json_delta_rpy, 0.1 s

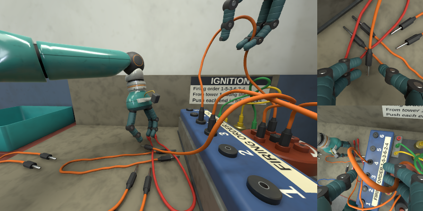R 466 -211 1169, 31 27 -91, 14 -96 -24, 44, tips 0 -31 146, 12 30 147, -12 31 147. L 525 14 894, -17 -15 -97, -70 71 2, 29, tips 0 23 145, 12 -23 146, -12 -22 146. Base. Head -4 13. Camera 201 -7 1072, 97 -7 -23, -7 -100 0

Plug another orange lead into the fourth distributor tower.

{"right": {"position": {"x": -1.0, "y": -2.4, "z": 10.7}, "grip": 0.36}, "left": {"position": {"x": -0.3, "y": -0.6, "z": -8.6}, "grip": 0.16, "thumb": {"thumb_x": 0.0, "thumb_y": 6.3, "thumb_z": 2.1}, "index": {"index_x": 0.0, "index_y": -4.2, "index_z": 2.1}, "middle": {"middle_x": 0.0, "middle_y": -5.2, "middle_z": 1.8}}}
